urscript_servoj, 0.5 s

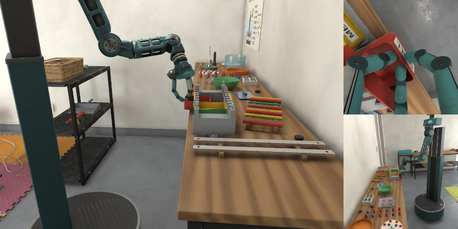R joints 11 13 84 -43 -85 -95, 465 -161 47, 10 -7 -99, 8 99 -6, 17, tips 0 -17 152, 14 8 153, -15 8 152. Torso joints 767. Base. Camera -116 -1085 355, 46 83 -33, 87 -49 -1
servoj([0.1987, 0.2237, 1.4628, -0.7435, -1.4904, -1.6653])
rq_move(226)
set_thumb([0.000, -0.017, 0.152])
set_index([0.014, 0.008, 0.153])
set_middle([-0.015, 0.008, 0.152])
set_torso([0.767])
set_base([0.000, 0.000, 0.0000])

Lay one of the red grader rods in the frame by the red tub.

servoj([0.0338, -0.0756, 1.6869, -1.0161, -1.2683, -1.2504])
rq_move(228)
set_thumb([0.000, -0.016, 0.152])
set_middle([-0.014, 0.008, 0.152])
